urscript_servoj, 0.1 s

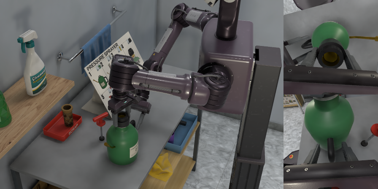R joints 71 53 -122 103 -6 8 -126, 423 -76 889, 18 73 -66, 97 -24 0, 56. L joints 100 11 -117 95 -65 8 143, 446 14 991, -1 0 -100, 51 86 0, 66. Torso joints 848. Base. Camera 77 1443 2220, 16 -79 -60, -98 -20 1
servoj([1.2469, 0.9193, -2.1221, 1.7893, -0.1000, 0.1348, -2.1991]) # right
rq_move(125) # right
servoj([1.7525, 0.1900, -2.0375, 1.6548, -1.1306, 0.1437, 2.4890]) # left
rq_move(102) # left
set_torso([0.848])
set_base([0.000, 0.000, 0.0000])

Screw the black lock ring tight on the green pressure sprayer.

servoj([1.7570, 0.1881, -2.0600, 1.6579, -1.1005, 0.1452, 2.3891]) # left
rq_move(124) # left
